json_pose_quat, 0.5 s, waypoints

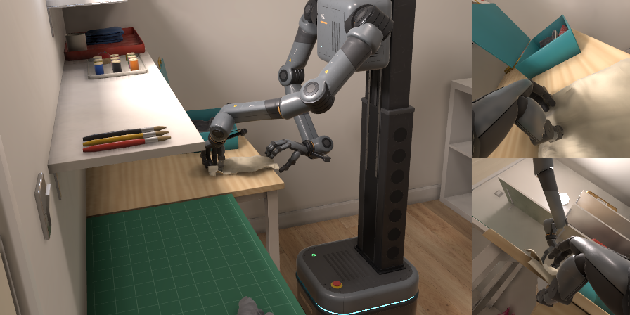R 342 -17 779, 84 14 -53, 52 9 85, 67, tips 16 5 124, 27 88 125, 6 89 125, -16 89 121. L 577 -35 798, 0 -3 -100, -21 98 -3, 41, tips 18 -17 123, 26 -75 124, 6 -74 124, -15 -69 121. Base. Camera 957 1779 1581, -23 -90 -38, -96 27 -6
{"right": {"position": [0.342, -0.017, 0.779], "rotation": [0.314, 0.565, 0.668, 0.369], "gripper": 0.067, "thumb": [0.016, 0.005, 0.124], "index": [0.027, 0.088, 0.125], "middle": [0.006, 0.089, 0.125], "ring": [-0.016, 0.089, 0.121]}, "left": {"position": [0.577, -0.035, 0.798], "rotation": [0.003, 0.105, -0.994, 0.017], "gripper": 0.041, "thumb": [0.018, -0.017, 0.123], "index": [0.026, -0.075, 0.124], "middle": [0.006, -0.074, 0.124], "ring": [-0.015, -0.069, 0.121]}, "base": [0.000, 0.000, 0.000]}

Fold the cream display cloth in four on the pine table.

{"right": {"position": [0.380, -0.012, 0.776], "rotation": [0.313, 0.566, 0.669, 0.368], "gripper": 0.068, "thumb": [0.016, 0.005, 0.123], "ring": [-0.016, 0.088, 0.121]}, "left": {"position": [0.577, -0.034, 0.795], "rotation": [0.003, 0.104, -0.994, 0.018], "thumb": [0.017, -0.016, 0.123], "index": [0.026, -0.074, 0.124]}}
